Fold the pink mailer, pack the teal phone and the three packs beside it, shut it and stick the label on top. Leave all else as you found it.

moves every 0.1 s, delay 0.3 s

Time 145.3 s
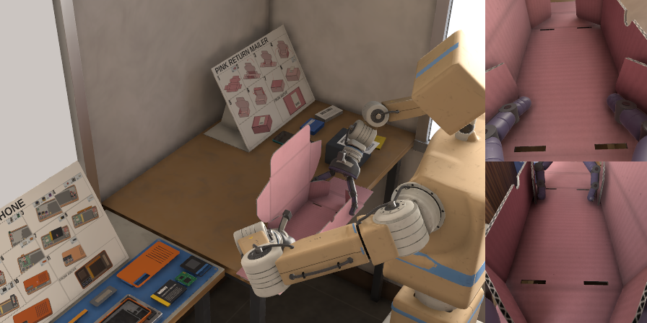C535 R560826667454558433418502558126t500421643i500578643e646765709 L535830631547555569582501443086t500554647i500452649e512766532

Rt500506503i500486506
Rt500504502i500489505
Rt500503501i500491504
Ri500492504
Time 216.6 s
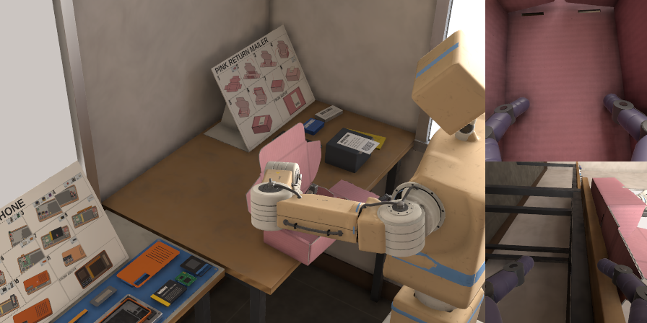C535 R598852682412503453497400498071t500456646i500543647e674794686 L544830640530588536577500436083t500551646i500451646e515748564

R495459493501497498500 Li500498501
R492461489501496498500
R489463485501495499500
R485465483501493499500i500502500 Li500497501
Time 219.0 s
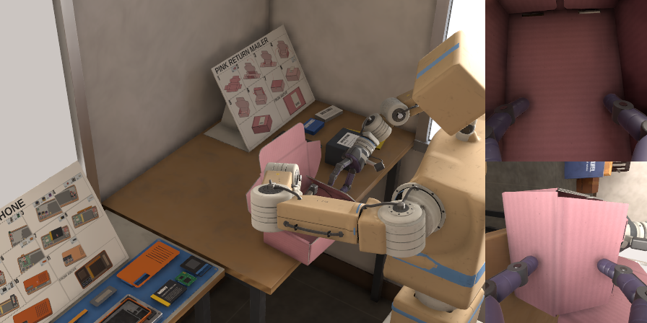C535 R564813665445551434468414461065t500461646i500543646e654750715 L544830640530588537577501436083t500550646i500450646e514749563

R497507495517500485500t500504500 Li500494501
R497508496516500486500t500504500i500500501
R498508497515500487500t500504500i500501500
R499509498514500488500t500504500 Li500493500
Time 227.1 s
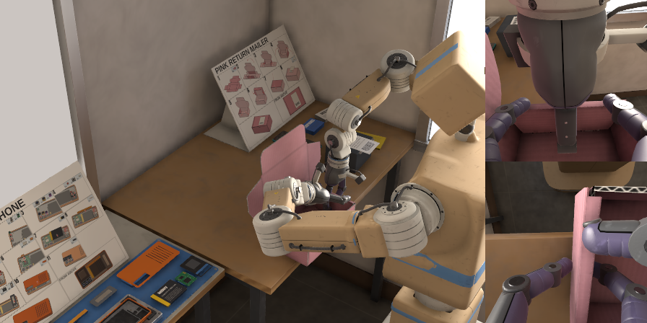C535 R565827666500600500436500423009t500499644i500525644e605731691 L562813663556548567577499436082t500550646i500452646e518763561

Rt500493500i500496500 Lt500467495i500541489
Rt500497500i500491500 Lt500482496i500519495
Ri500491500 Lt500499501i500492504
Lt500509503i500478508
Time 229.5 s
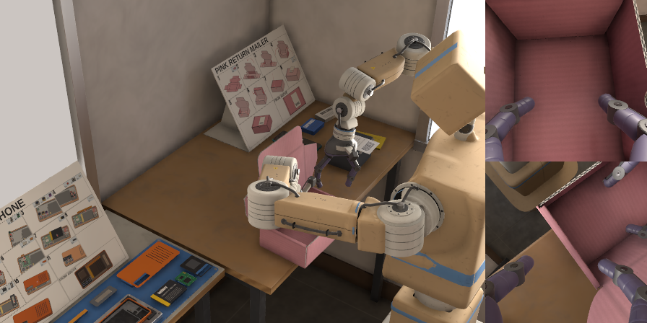C535 R563807665489599487403487480072t500455646i500544646e615723700 L543826640531588537577500437071t500544646i500456647e514746562

R499500499497532496500
R499499499498527497500
R500499499499520497500 Li500498501
R500499499499514498500e497513500
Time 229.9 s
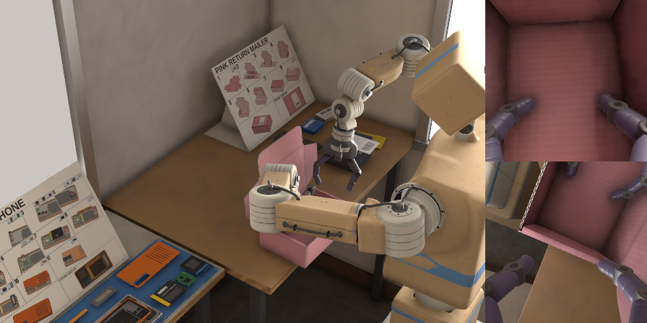C535 R563806664491599489406495533072t500455646i500544646e614723698 L542830640530588537578500437071t500544646i500457646e514748563

hold
R502499500500502500500 Li500497501
Lt500499500i500496502
hold
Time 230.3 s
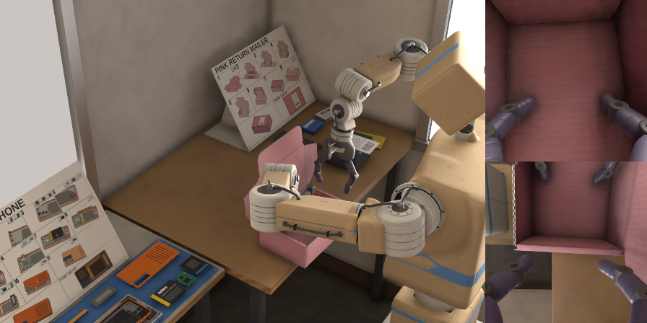C535 R563807664491599489421500562072t500455646i500544646e613727698 L542830640530588537577500437071t500545646i500457646e514748563

R499500499
R494506495500499500500
R490512492500498500500e489500490 Li500495502
R493513494500498500500 Lt500499501
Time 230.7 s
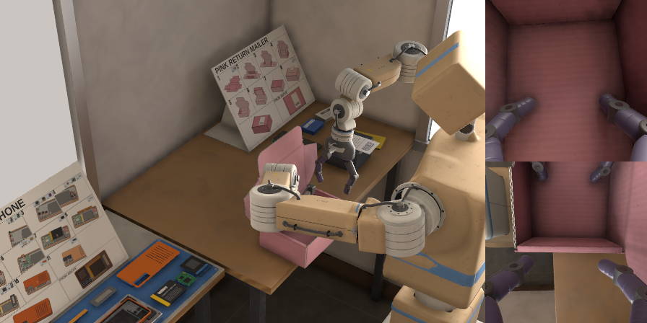C535 R563807664491599489423500563072t500455646i500544646e613728699 L542830640530588537578501437071t500545646i500457646e514748563

R498511498
R501511499
R502514500 Li500494501
Lt500499500
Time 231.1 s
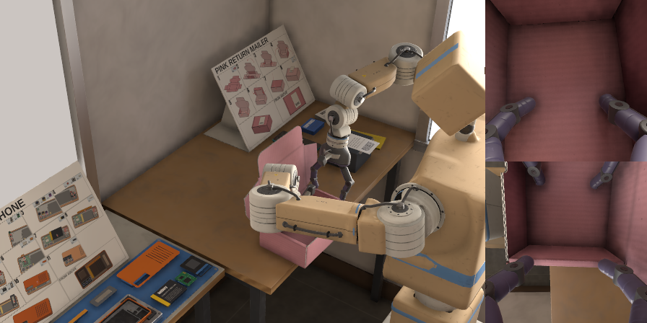C535 R560810662492599489421500562072t500455646i500544646e610728695 L542830640530588538578501437071t500545646i500457646e514748563

R502513500i500501502
hold
R503513500t500501501
Ri500501503 Li500494500
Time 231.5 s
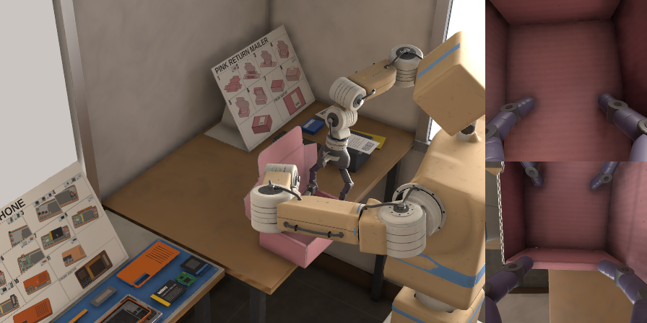C535 R559812662491599489421500562072t500455645i500544645e609729695 L542830639530588538578501437071t500544646i500457647e514748563

hold
R503512500i500502503
R503506500t500502501i500502503 Li500494501
R502498499t500502502 Lt500500501
R501491498i500502503 Li500493501
R499486497t500500501e499487497
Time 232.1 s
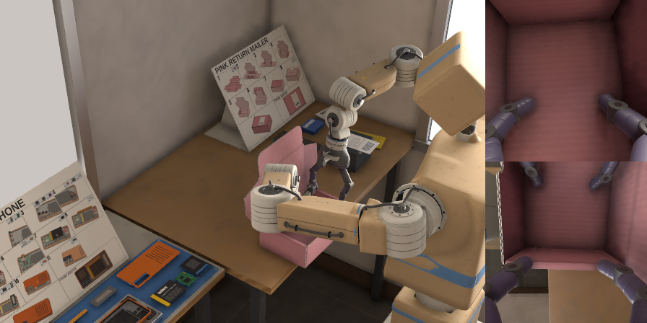C535 R559812662491599489421499562072t500455645i500543646e609729695 L542830639530588537578501437071t500544646i500456646e514749563

R500488497t500499499i500500499 Lt500499500
Ri500499498
Ri500499498 Li500492501
Li500492501
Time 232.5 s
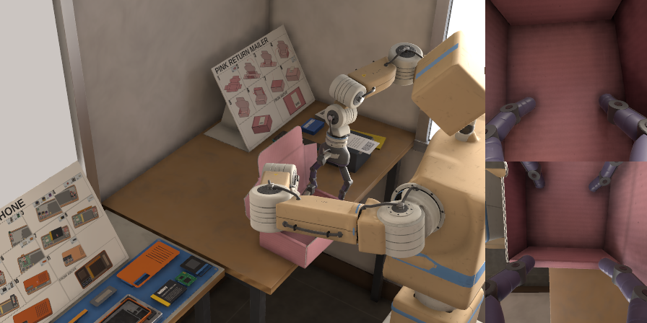C535 R559809662491599489421500562073t500456647i500545649e609726695 L542830640530588537577500437071t500545646i500458646e514748563

Li500491501
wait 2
R501500500 L501507498
hold
Li500491501
R501499500
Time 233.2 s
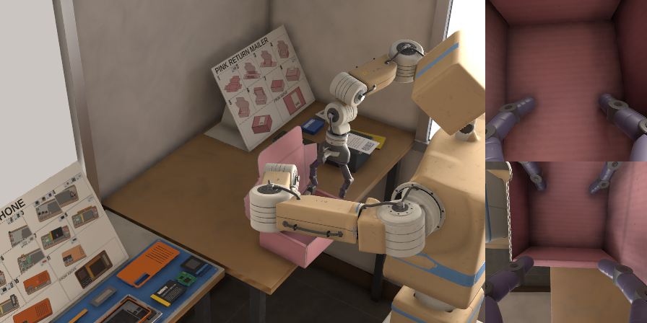C535 R559808661492599489421500561072t500455646i500544647e609725695 L542830640530588537578501437071t500544646i500457646e514748563

hold
L499499496498500501500
L496484492497498502500t500501500i500490501
R497502493497500503500 L490467486495498503500i500494501
R489507481491500508500 L484456477491499506500i500504500
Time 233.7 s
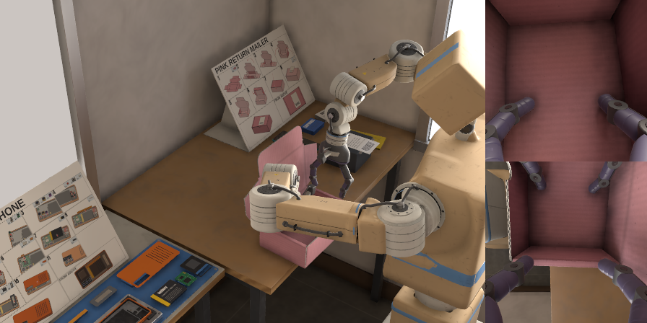C535 R559808661492599489421500561072t500455646i500544647e609725695 L542830639530588537577501437071t500544646i500456647e514748563

R484519474487500510500 L480458470487500510500i500508499
R484534475487500510500 L476463467484500513500e506455507
R486540481490500509500e502538502 L477474469485500511500
R492535489494500506500e501528499 L482487474490500506500
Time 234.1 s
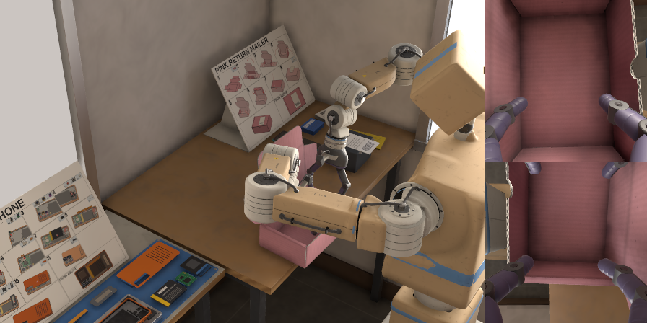C535 R555811656485597480421500561072t500455646i500544647e610729696 L536816632522593529579500439078t500545646i500450648e512739560

R496527494 L488496482495500503500i500501500
R499523497 L495499491
R500515498 L499499497
R502507499
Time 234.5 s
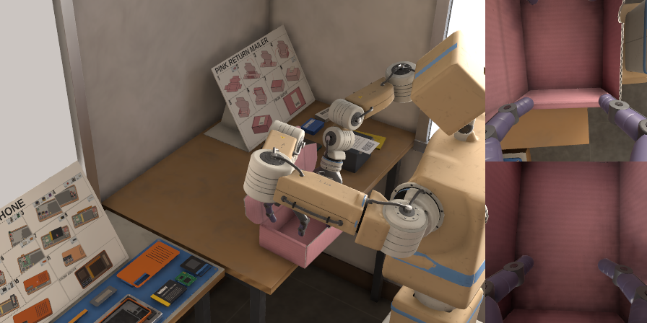C535 R550826649476592468421500561072t500455646i500544647e611743697 L527808619510599512579500439073t500545646i500455647e513725560

hold
hold
hold
L501505501
